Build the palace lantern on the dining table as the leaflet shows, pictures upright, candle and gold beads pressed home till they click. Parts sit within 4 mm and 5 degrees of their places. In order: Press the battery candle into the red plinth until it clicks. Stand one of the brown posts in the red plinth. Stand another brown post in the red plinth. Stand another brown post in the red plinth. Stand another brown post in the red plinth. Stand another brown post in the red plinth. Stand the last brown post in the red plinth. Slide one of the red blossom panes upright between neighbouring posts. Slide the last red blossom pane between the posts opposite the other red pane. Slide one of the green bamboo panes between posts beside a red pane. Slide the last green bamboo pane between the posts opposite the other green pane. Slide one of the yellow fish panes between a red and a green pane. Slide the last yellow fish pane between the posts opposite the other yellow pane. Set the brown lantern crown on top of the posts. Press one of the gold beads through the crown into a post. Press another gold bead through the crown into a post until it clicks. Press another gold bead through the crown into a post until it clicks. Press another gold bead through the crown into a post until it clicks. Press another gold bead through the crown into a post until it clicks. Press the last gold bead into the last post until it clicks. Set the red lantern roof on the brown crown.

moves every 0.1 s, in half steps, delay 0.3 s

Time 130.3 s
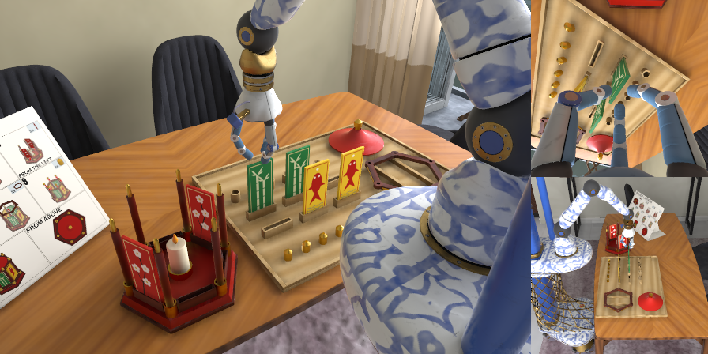C535 R496613432500600500448500585027t500479646i518511646m481511646e544495398

R501518497
R502508499
hold
hold
Rt500502500i498499500m502499500
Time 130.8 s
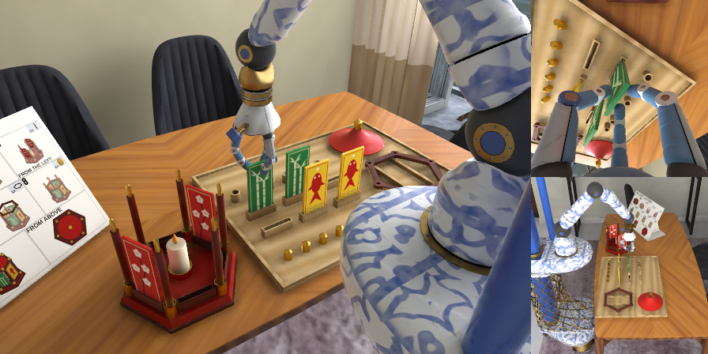C535 R495621433500600500448500585027t500479646i518511646m481511646e540499401

R499504498t500504500i496498500m504497500
R501506497t500504500
Rt500504500i496497500m504497500
Rt500504500i496497500m504498500
R500500500t500504500i496497500m504498500
Rt500504500i495498500m505498500
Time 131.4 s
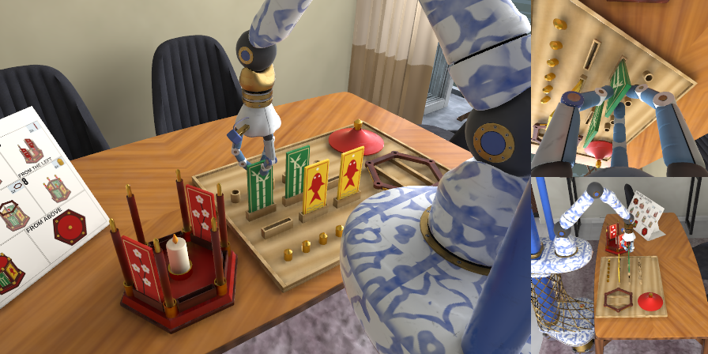C535 R496622433500600501448500585019t500483646i515509647m485508647e540499401

R500500500t500504500i495498500m505497500
R500498500t500499500i499500500m505497500
R500498500m505496499
R500490500t500508496i492494495m508495495
R500482500t500521489i477486484m520488484
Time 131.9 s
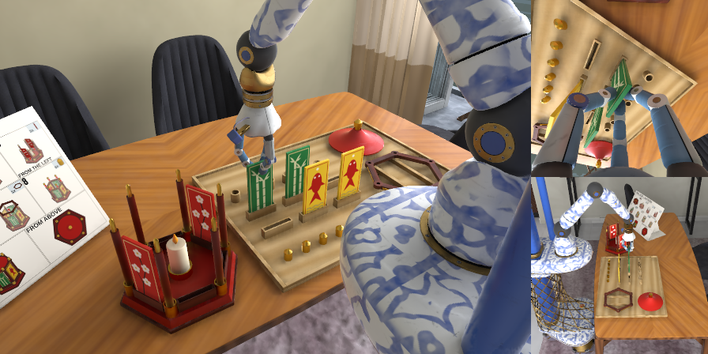C535 R496621433500600501448500585008t500487647i510507647m490506647e540499401

R502470499t500530481i468481472m529482472
R501460497t500531479i468480469m531480469
R499442485i468480468
R498426469t500529480m531480468
R499424448
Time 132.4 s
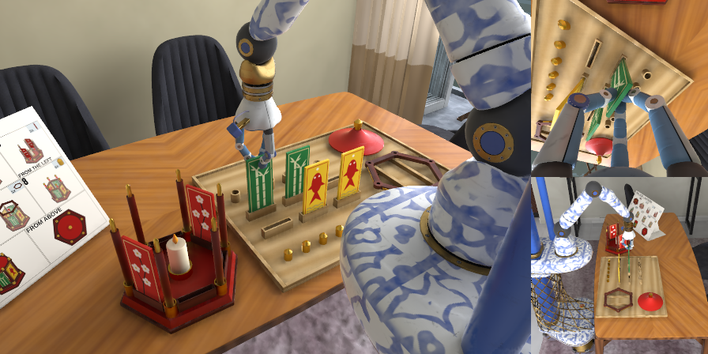C535 R496617433500600501448499585001t500489646i505505645m495505645e542496399

R501430430497500499500
R499438418
R496444415
R491448412497500499500
R486448412
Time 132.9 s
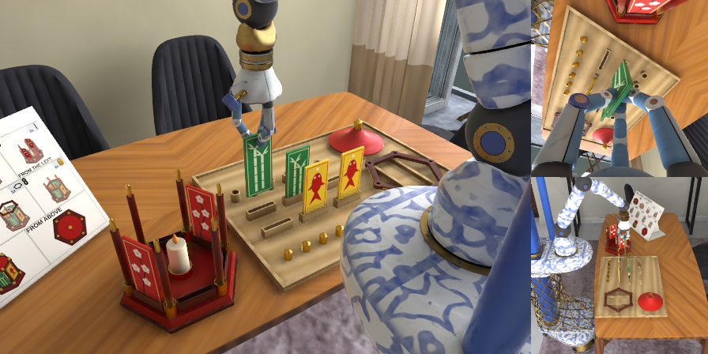C535 R495598422500600501448499585000t500489646i505505645m495505645e549486386

R481448414
R473448416
R464446419496502499500
R457446424
R450448428497500499500
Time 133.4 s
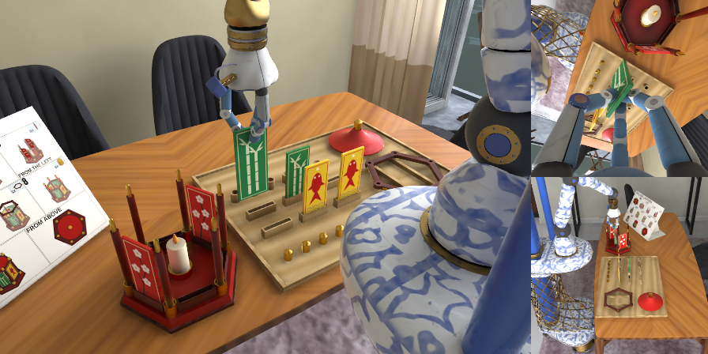C535 R491581397500600501448500585000t500489646i505505645m495505645e557479368

R442452431
R440464438
R444480443498500501500
R454506452
R464530464498500501500
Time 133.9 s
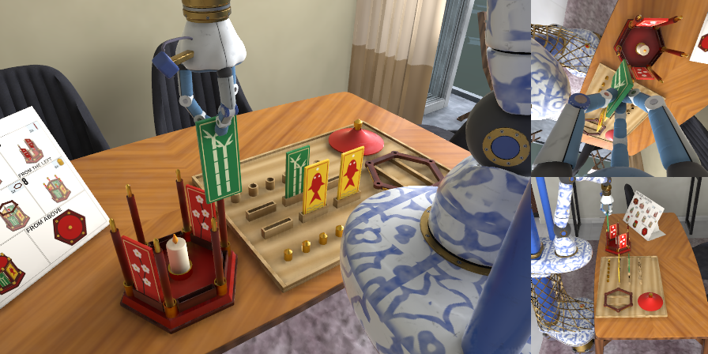C535 R478567378501600499448501586000t500489646i505505645m495505645e553480366

R477556476
R487578486e470514519
R494594494
R498600501
R501602502
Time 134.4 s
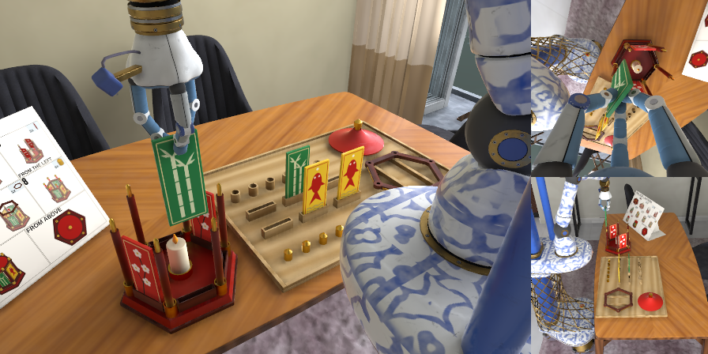C535 R468574368501600499449502586000t500489646i505505645m495505645e543484370

R501602502
R501590502
R503574501
R503554501
R502536499
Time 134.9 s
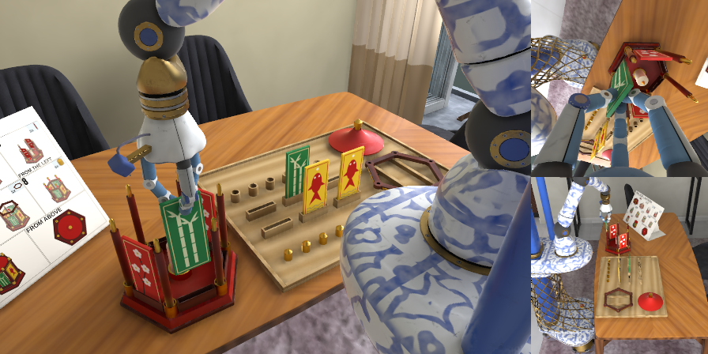C535 R468600367502600498449502586000t500489646i505505645m495505645e531491374

R500520500
hold
hold
hold
hold
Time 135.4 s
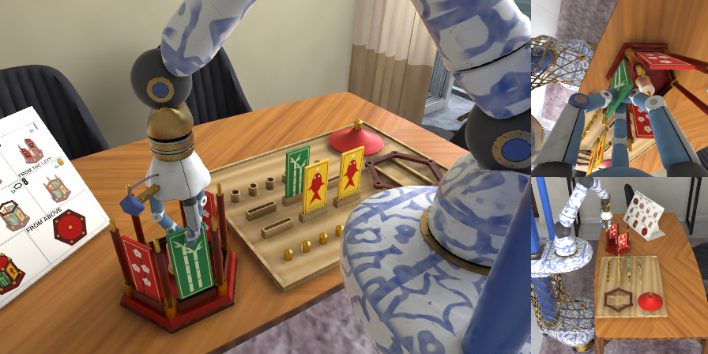C535 R468611367501600498449502586000t500489646i505505645m495505645e527494375

hold
R498502501503500501500
R499506503
R500510500501500502500
R500514500
R500514500
R500514500
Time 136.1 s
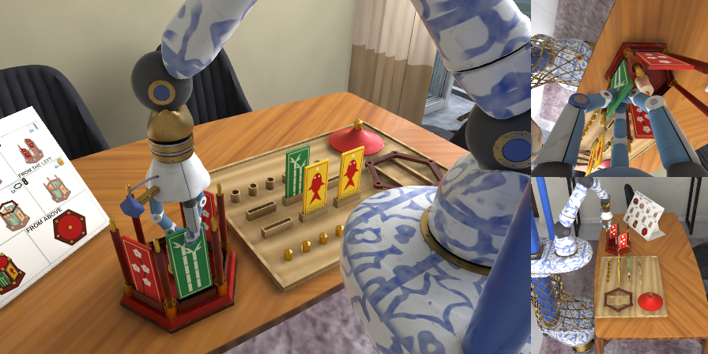C535 R467611367500600499448501586000t500489646i505505645m495505645e527494375

R500512500
R501512502
R501514502
R500514500
R499514498
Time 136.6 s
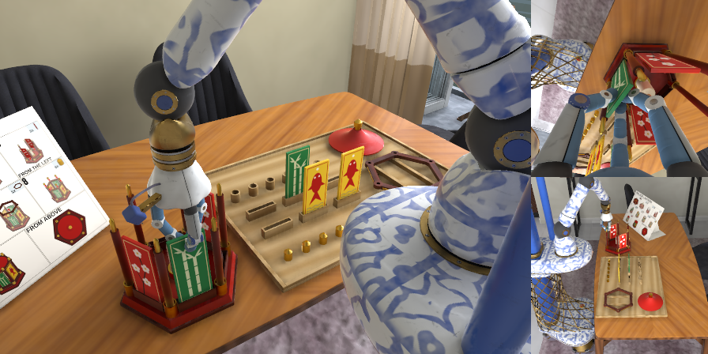C535 R467614368500600499449500586000t500489646i505505645m495505645e525495375

R500512500
R500512500
R500510500
hold
R500502500
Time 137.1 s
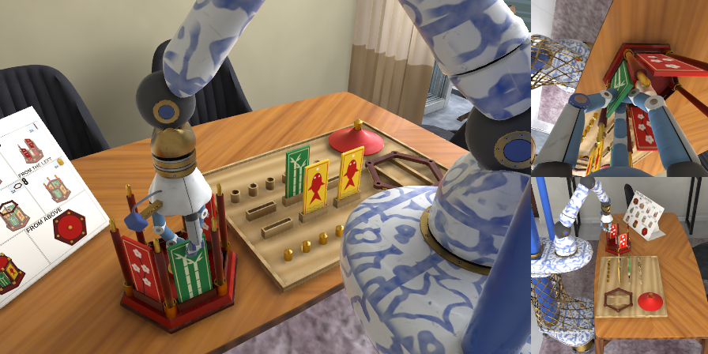C535 R467618368500600499448500586000t500489646i505505645m495505645e523497375

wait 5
Rt500520488i478486482m523486481
R500500500t500505498i494496497m506496497
Rt500499500i501500500m499500500
R500500500t500499500i501500500m499500500
R502498499t500499499i501501499m499501499
R502492499t500499499i501501499m499501499
R500472500t500494499i507503500m493504500
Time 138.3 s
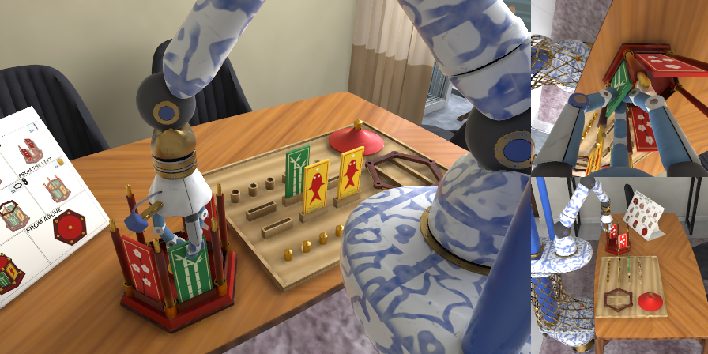C535 R467617368500600499448500586004t500487647i506506646m494505646e523497375

R501450502t500490500i510504501m490504501
R505436507t500493500
R510436516t500498501i506502501m494502501
R520446533
R532462550
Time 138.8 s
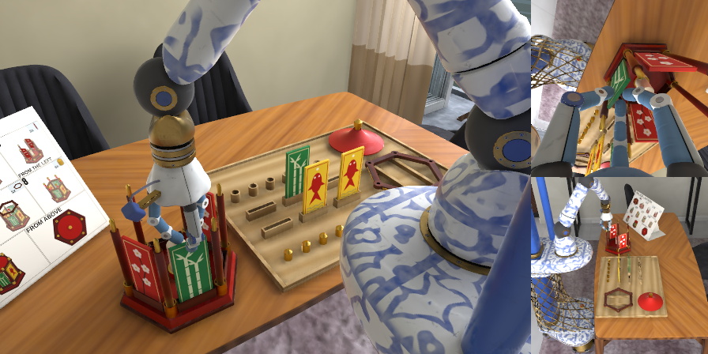C535 R468609368499600499449500586021t500478646i514509646m486509646e529492374

R543478568t500501500
R549492580
R551504586501500497500
R552510588
R554512587502498499500
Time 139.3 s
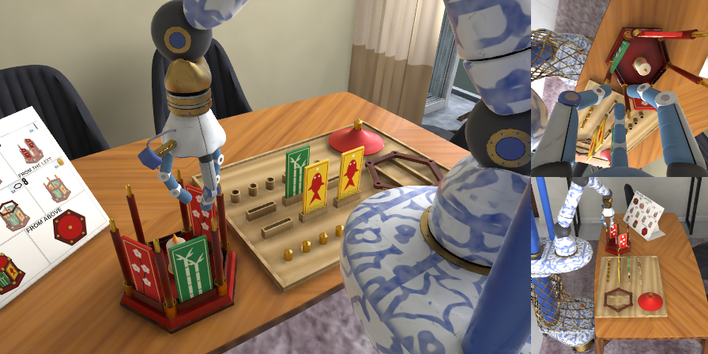C535 R476598381499600499448500586027t500478647i518511646m482511647e542486376

R554514587
R553516585
R553516585
R553516585
R553516585
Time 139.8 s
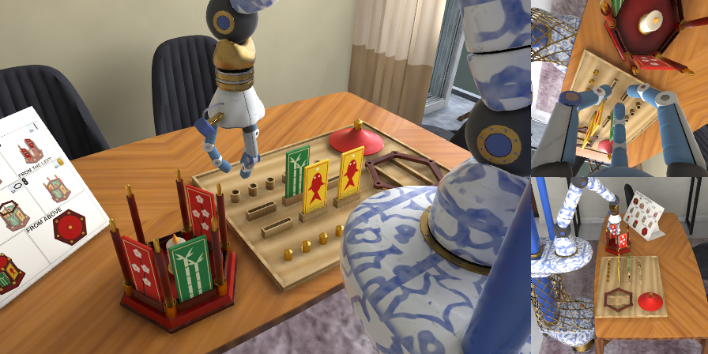C535 R489599402499600499448500585027t500479647i518511646m482511647e548485381

R553518585
R553520585e521510537
R552522584e522514539
R549524580504500499500e518516538
R542528566
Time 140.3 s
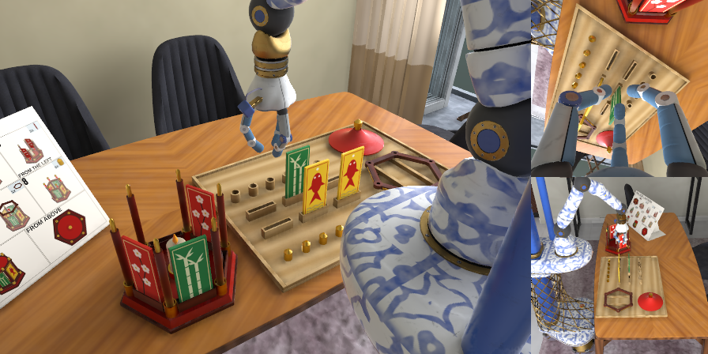C535 R505604427499600499448500585027t500479647i518511646m482511647e554488392

R533530552502500499500
R520530533
R510526518
R505516507
hold
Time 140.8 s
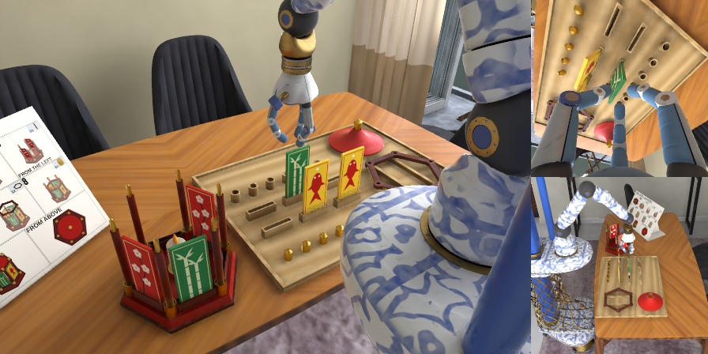C535 R515610444500600500447500585027t500479647i518511646m482511647e557492401

hold
hold
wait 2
R499520498
R499538496
R499542498
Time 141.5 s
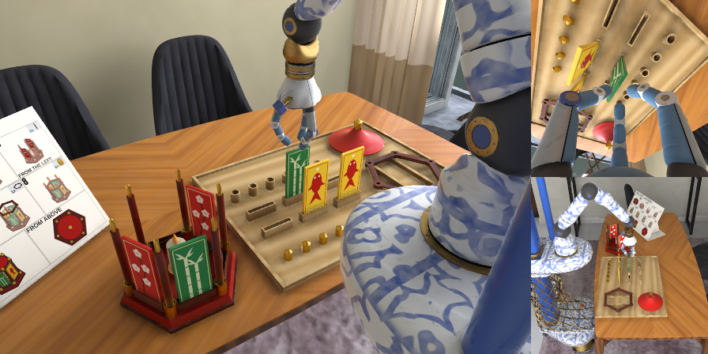C535 R517613446500600500447500585027t500479647i518511646m482511647e556494404

R500534500
R502518499
hold
R500502500
hold
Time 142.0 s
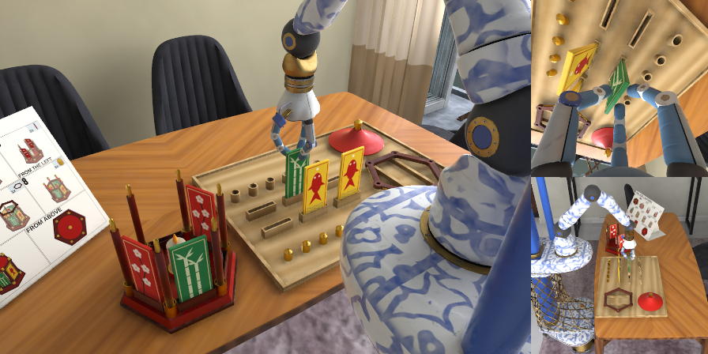C535 R517621446500600500447500585027t500479647i518511646m482511647e554497407

hold
hold
Rt500505500i496498500m505497500
R501504497
R501506497t500505500i496497500m505497500
Rt500505500i496497500m505497500
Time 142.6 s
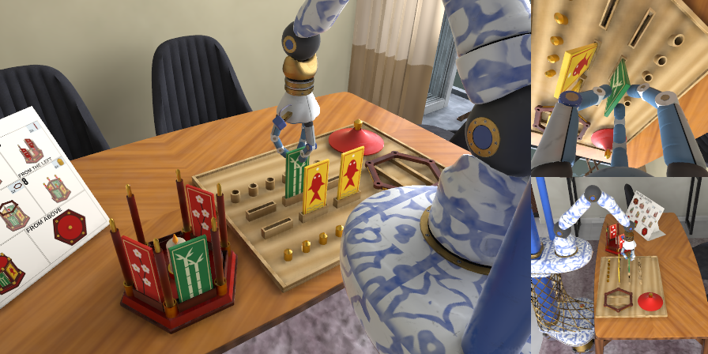C535 R517621446500600500447500585026t500479647i518511646m482511647e553497407

R500502500t500505500i496497500m505497500
Rt500505500i496498500m505497500
R500500500t500501500i495497500
R500500500t500500499i495497500m501499499
R500500500i494496499
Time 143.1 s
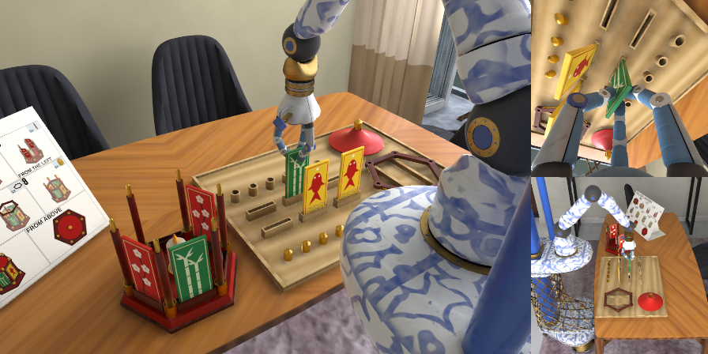C535 R517622445500600500447500585011t500487647i512507647m489507648e553497407

R502498499t500509496i493495495m509494495
R502490499t500521489i480488484m523486484
R500480500t500530481i471482472m532480471
R500470500t500531478i469480468m532479468
R497460499i469480469
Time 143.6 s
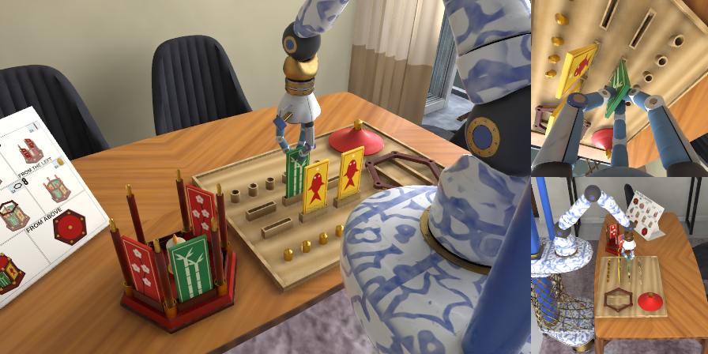C535 R517621445500600500447500585004t500487647i507505646m493505646e554497406

R489444491
R475432483t500529479i468480468m532479467
R457426473
R443428463497500499500
R432432456t500529480
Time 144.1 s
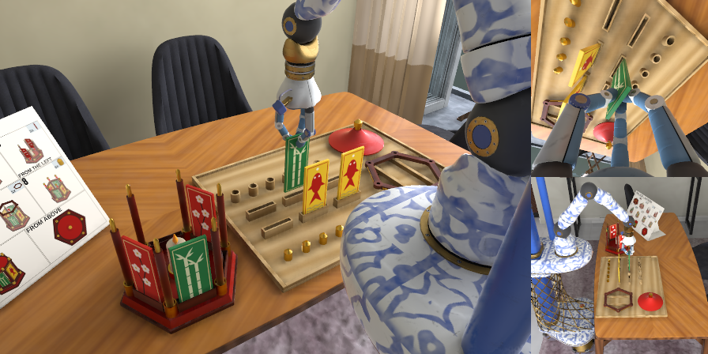C535 R515609444500600501448499585000t500489646i505505645m495505645e557491399

R426438452
R424442450
R422444451498502501500
R419448450
R419450450
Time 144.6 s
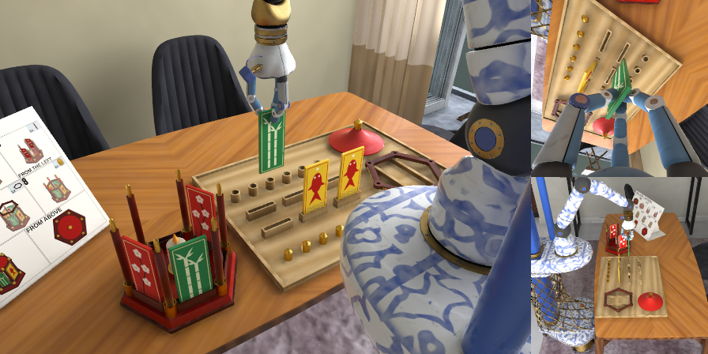C535 R498590433500600500447500585000t500489646i505505645m495505645e553486389

R419450450
R419450450498500501500
R417454450
R415458451
R415464449498500501500
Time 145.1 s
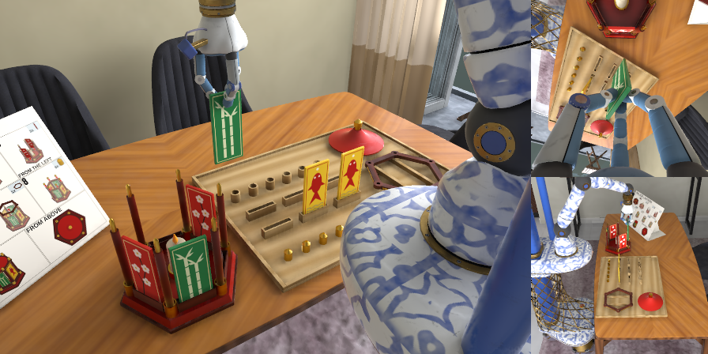C535 R476575420501600500448501586000t500489646i505505645m495505645e544488386

R419474450
R430496457
R443520465
R463546479e468526507
R480568490
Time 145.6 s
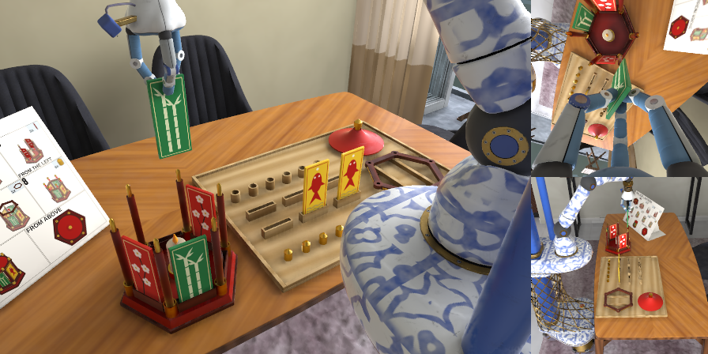C535 R456565408501600498449502586000t500489646i505505645m496505645e533494385

R492590496
R497604499
R500610500
R501606502
R501594502
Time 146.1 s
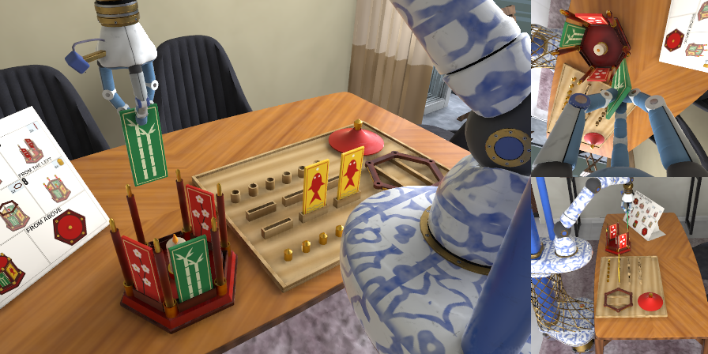C535 R446582403501600498449502586000t500489646i505505645m496505645e523502387

R500580500
R500560500
R503540501500502500500
R503520501
hold
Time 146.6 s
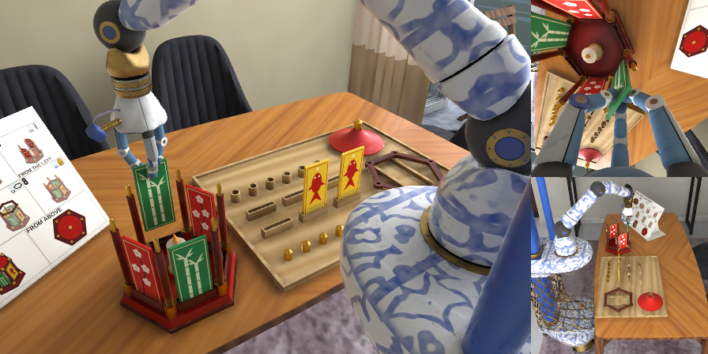C535 R446607403501600498448502586000t500489646i505505645m496505645e517509390

hold
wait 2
R500504500
R501508502504504499500
R503512501506506498500
R502512499
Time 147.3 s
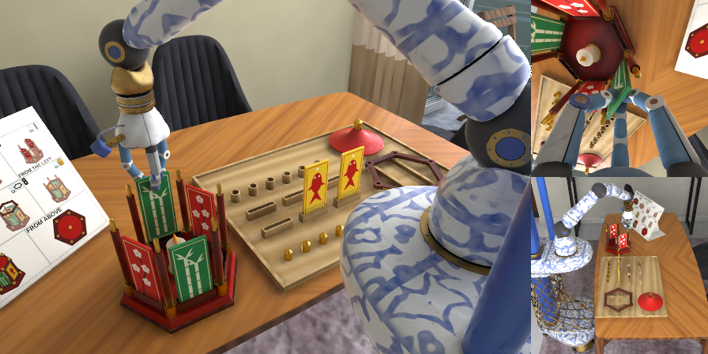C535 R446610403501600498449502586000t500489646i505505645m496505645e517510391

R501512502
R501514502
R500514500
R500512500
R500512500
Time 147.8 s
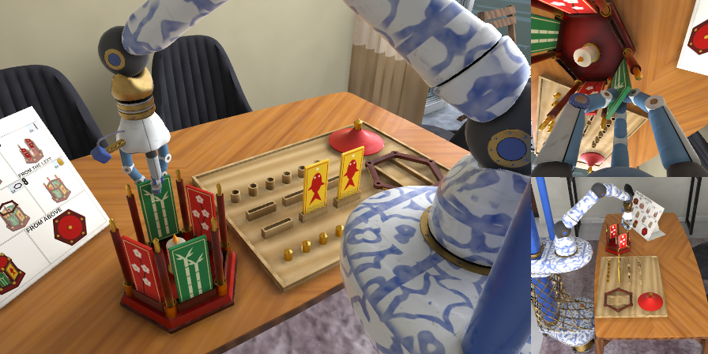C535 R447613403502600501452500587000t500489646i505505645m496505645e516511390

R500514500
R500514500
R500514500
R502512499
R502512499
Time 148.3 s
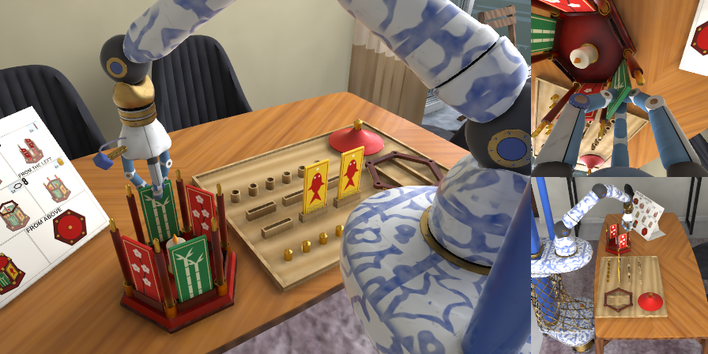C535 R447616403502600501452500587000t500489646i505505645m496505645e515512390

R500510500
hold
hold
Rt500516491i482489486m518488486
R500504500t500499500i499500500m501500500
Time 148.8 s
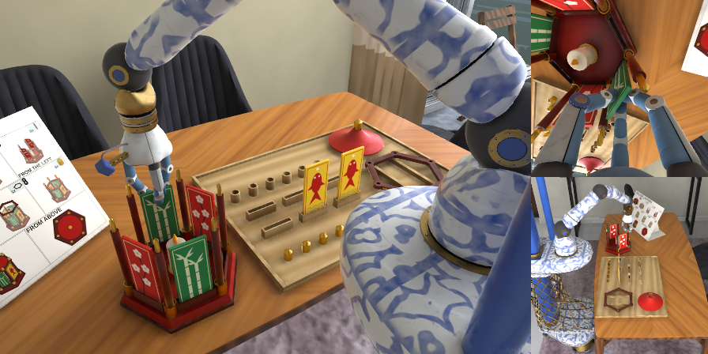C535 R447618403502600501452500587000t500489646i505505645m496505645e514514390

R500502500i501500500m499500500
R500502500t500499500i501500500m499500500
R500500500t500499499i501500499m499500499
R500492500t500498499i502501499m498501499
R500470500t500492500i508504500m491504500
R502448499t500490500i509504501m490504501e520472497
R506434500t500494500i508503501m491503501e528466497
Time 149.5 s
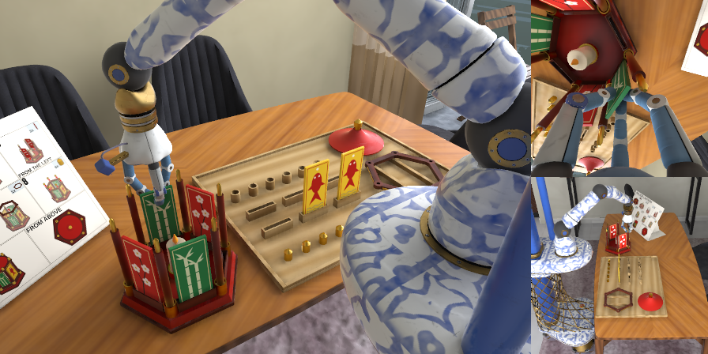C535 R447618403502600501451500587007t500486646i508506646m493507646e514513390

R517430505t500499500e534460495
R536442511
R556460521
R576480529
R590498532500498500500
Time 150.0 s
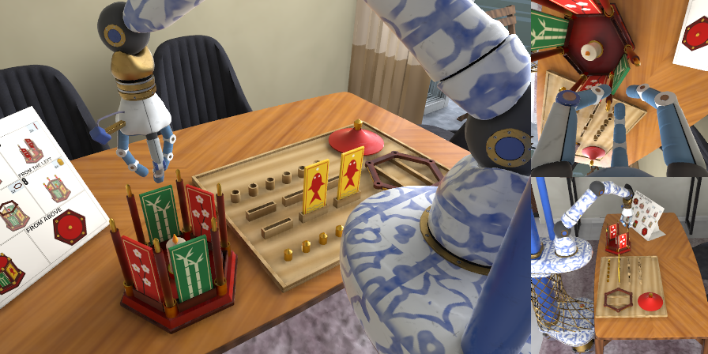C535 R449602404501600501451500587026t500478646i518510646m483510646e520506389

R597510534
R597514536499498498500
R597516536499498498500
R598516534
R599518536
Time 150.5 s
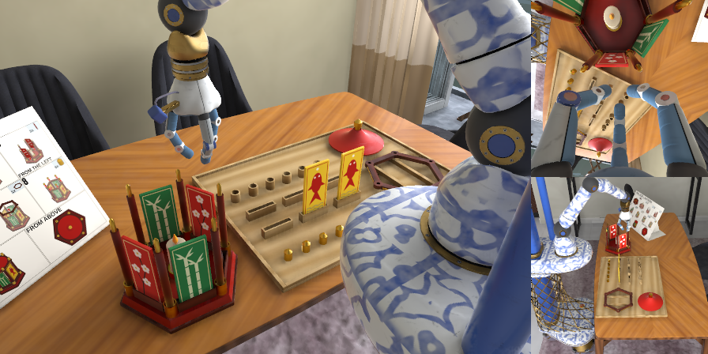C535 R471599412500600501450499587026t500478646i518510646m482511646e535494390

R599518536499498498500
R597518536
R597520536500498500500
R595524535e548490504
R592526534499498498500
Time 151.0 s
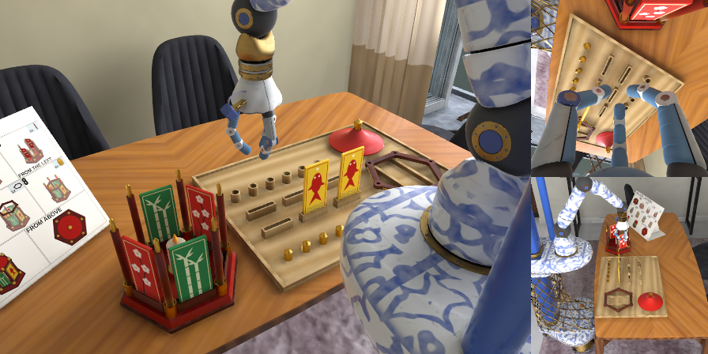C535 R498603421500600501449500586026t500478646i518510646m482511646e549488389

R580528529
R561528523
R541528513500500500500
R522526507
R508516504
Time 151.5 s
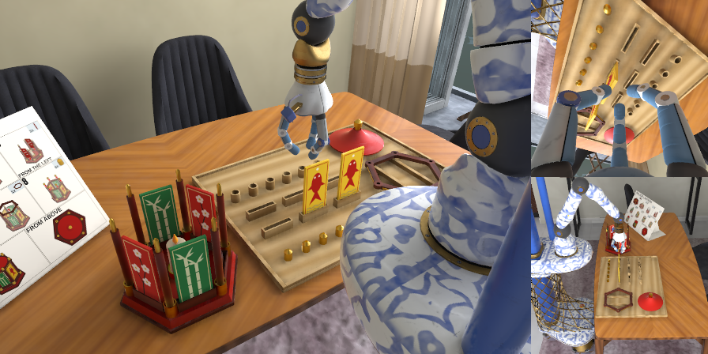C535 R523610430500600500448500585026t500478646i518510646m482511646e561486393

hold
hold
hold
hold
R499522498
R499538498
